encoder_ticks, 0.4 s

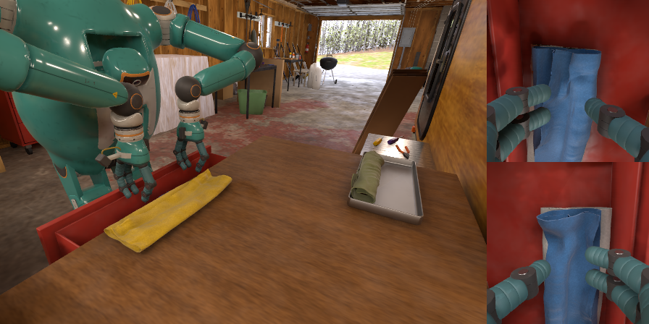R joints 82 50 -99 126 67 -67 -85, 294 -128 787, -1 -1 -100, -100 -4 2, 30, tips 0 -24 146, 12 23 146, -12 23 147. L joints 75 42 -89 123 -116 77 103, 289 78 785, 0 0 -100, 100 4 0, 30, tips 0 24 145, 12 -23 147, -12 -23 147. Torso joints 481. Base. Camera 810 -473 1138, -47 78 -41, 85 53 3
2978,2622,922,3482,2806,1282,1085,30,0,-24,146,12,23,146,-12,23,147,2897,2526,1031,3449,726,2923,3216,30,0,24,145,12,-23,147,-12,-23,147,481,0,0,2048

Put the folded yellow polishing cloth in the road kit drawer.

3042,2702,962,3531,2907,1260,1034,31,0,-24,146,12,23,146,-12,23,147,2963,2520,1096,3465,825,2972,3218,30,0,24,145,12,-22,147,-12,-23,147,481,0,0,2048
